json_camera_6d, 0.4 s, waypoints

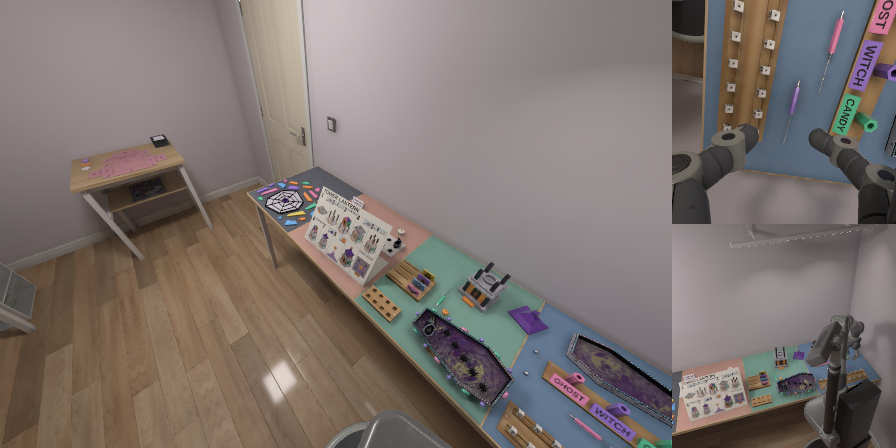R 738 542 413, 2 73 69, 65 -54 54, 49, tips 0 -37 176, 30 122 160, 0 35 178, -30 119 162. Base. Head 33 42. Camera 868, 0 -75 -66
{"arm": {"position": [0.738, 0.542, 0.413], "rotation": [-0.762, -0.431, 0.482, 0.647, -0.536, 0.543], "gripper": 0.049, "thumb": [0.000, -0.037, 0.176], "index": [0.030, 0.122, 0.160], "middle": [0.000, 0.035, 0.178], "ring": [-0.030, 0.119, 0.162]}, "base": [0.000, 0.000, 0.000], "head": [0.583, 0.726]}

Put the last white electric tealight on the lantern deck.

{"arm": {"position": [0.738, 0.542, 0.413], "rotation": [-0.762, -0.431, 0.483, 0.647, -0.537, 0.542], "gripper": 0.049, "thumb": [0.000, -0.037, 0.176], "index": [0.030, 0.125, 0.156], "middle": [0.000, 0.035, 0.178], "ring": [-0.030, 0.124, 0.157]}, "base": [-0.082, -0.008, 0.191], "head": [0.583, 0.726]}
